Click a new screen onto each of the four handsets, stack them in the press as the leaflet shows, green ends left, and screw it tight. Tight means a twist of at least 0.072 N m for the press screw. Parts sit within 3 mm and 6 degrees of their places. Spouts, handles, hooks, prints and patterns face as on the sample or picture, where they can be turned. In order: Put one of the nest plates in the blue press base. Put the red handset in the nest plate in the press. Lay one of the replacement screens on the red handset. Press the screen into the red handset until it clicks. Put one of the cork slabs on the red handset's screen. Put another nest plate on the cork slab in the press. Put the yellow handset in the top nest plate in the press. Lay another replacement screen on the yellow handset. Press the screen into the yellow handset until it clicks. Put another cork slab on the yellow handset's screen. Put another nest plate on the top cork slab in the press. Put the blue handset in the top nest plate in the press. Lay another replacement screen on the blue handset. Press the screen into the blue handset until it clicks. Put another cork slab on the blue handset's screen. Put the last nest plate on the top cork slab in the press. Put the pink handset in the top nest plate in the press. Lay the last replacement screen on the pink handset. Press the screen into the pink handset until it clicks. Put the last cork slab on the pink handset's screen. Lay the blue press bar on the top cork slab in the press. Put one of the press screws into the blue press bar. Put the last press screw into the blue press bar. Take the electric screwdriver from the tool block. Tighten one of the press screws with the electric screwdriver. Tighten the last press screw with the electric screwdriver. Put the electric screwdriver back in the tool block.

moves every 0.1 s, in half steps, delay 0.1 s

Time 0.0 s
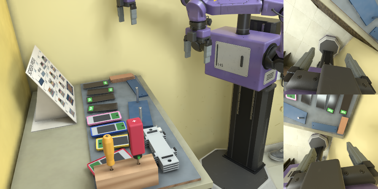C526 R474575604500600500436500577094e552548614 L549602527500600500437500577094e631551510

hold
B501500504
B502500515
B504500531
R501500494 L501500496 B506500547
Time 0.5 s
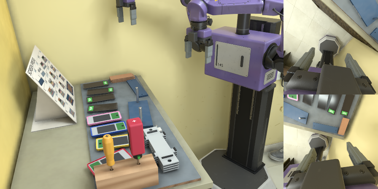C526 R473575600500600500434500575094e552548613 L550602525500600500435500576094e632551510

B509500558
B510501566
L502500498 B510501571
R500500498 L502500500 B510501573
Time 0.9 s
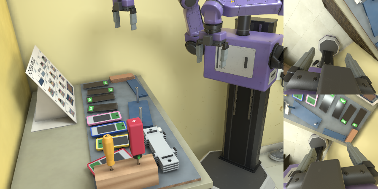C526 R473575569500600500422500563094e548548598 L562602510500600500422500563094e644551510

R502498500 B510501570
B509501564
B508501555
B506500543
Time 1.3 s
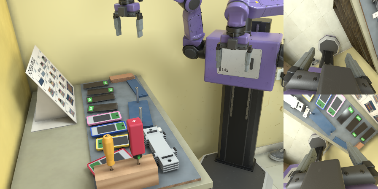C526 R480575536500600500411500546094e547548579 L579602496500600500411500546094e660551513

R499500504 B504500529
R499500506 B502500513
R497498509 L497498505
hold
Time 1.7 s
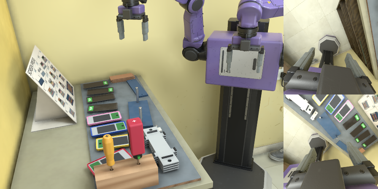C526 R484575525500600500408500539094e548548570 L586602492500600500408500539094e666551515

hold
R500500500
hold
hold
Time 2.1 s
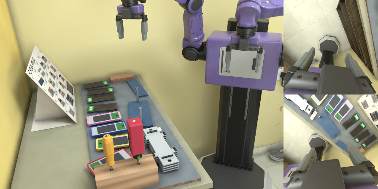C526 R483575526500600500408500539094e548548571 L585602492500600500408500539094e666551515

L500500500
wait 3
R500500500
R498504502500496500500
R493512505502490500500
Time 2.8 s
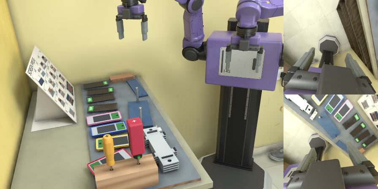C526 R483575526500600500408500539094e548548571 L585602492500600500408500539094e666551515

R487522508506482499500
R480534511510472498500
R474548514512460498500
R470562515513448496500e472500513
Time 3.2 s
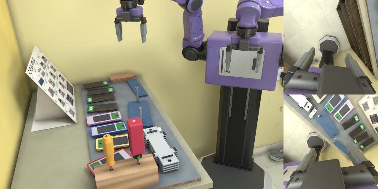C526 R481578527500600503405499531094e547548571 L585602492500600500408500539094e666551515

R466572518515436495500e468498517
R464582518515424495500e463500520
R466592514517410493500e461502521
R467600507517396491500e455504523
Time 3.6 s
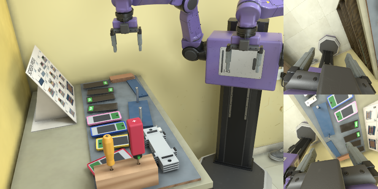C526 R476590529500599511400500497094e542548573 L585602492500600500408500539094e666551515

R471606499517384491500e451506524
R478610487513370490500e450506528
R487612472511356490500e448510531
R499610454507342491500e445512535
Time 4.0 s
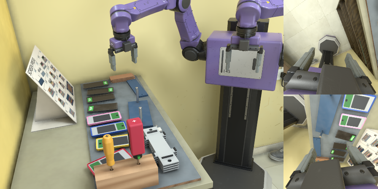C526 R470607530495598520422509438094e534549577 L585602492500600500408500539094e666551515

R513606433503330495500e441516538
R532596410498318498500e440518542
R554578386493308505500e438522544
R581554363484298515500e437526549
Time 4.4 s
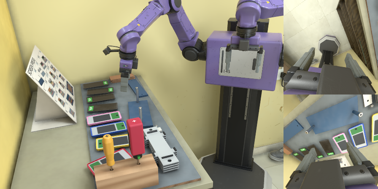C526 R472626520483598512507514401094e524551582 L585602492500600500408500539094e666551515

R612528342470290529500e432534554
R633502331454300540500e424546555
R635486336434332541500e413564553
R625480356419378527500e408582545
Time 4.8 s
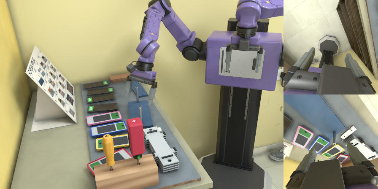C526 R488633496478594473593513467094e513556590 L585602492500600500408500539094e666551515

R611476385410418505500e406598544
R603466412406442483500e410610545
R602444441404452471500e421614549
R603416471403452467500
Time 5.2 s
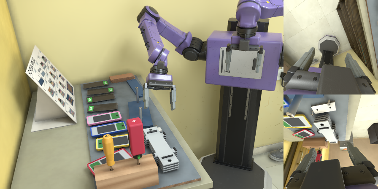C526 R508629475500567426596520518094e498570596 L585602492500600500408500539094e666551515

R604388501404448473500e451604548
R604370530408442483500e465588546
R609368557414434494500e478568538
R617380582421426511500e487546531
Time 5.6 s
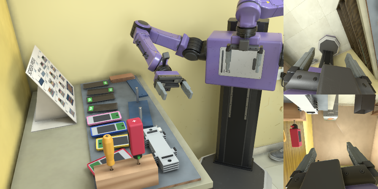C526 R525613472532517407591520535094e489588604 L585602492500600500408500539094e666551515

R624404601428420530500e493526519
R624438618437416549500e499508508
R618476625446414566500e502492500
R597518626456414580500e505480495
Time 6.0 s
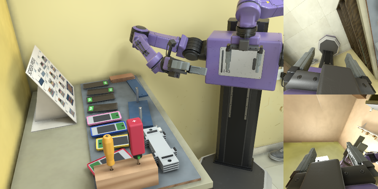C526 R545595488569487429566550556094e487593608 L585602492500600500408500539094e666551515

R568554621468420590500e509472491
R532584610477426597500e511466490
R495600596486436602500e511468492
R459606582494446602500e511470492
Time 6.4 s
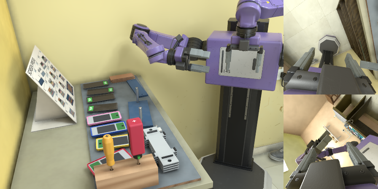C526 R558600509594516469505582557094e488590608 L585602492500600500408500539094e666551515

R427602564500456601500e511470492
R403590550504464599500e509472494
R387572539506474596500e511472494
R377554528505482590500e510476496
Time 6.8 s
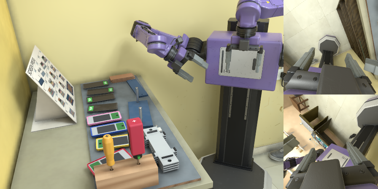C526 R549617521576565492445570546094e490586607 L585602492500600500408500539094e666551515

R376534520506488584500e510478496
R381518513504492576500e510478496
R390506508505496568500e510480496
R402496506503500558500e508484497
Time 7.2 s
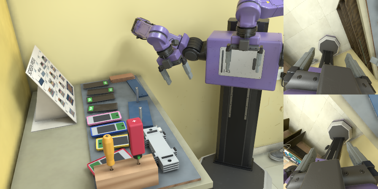C526 R529624525536593499415534539094e491583607 L585602492500600500408500539094e666551515

R417490503504502548500e506486497
R434488503502502538500e504490499
R452490502503502528500
R470494501501502516500
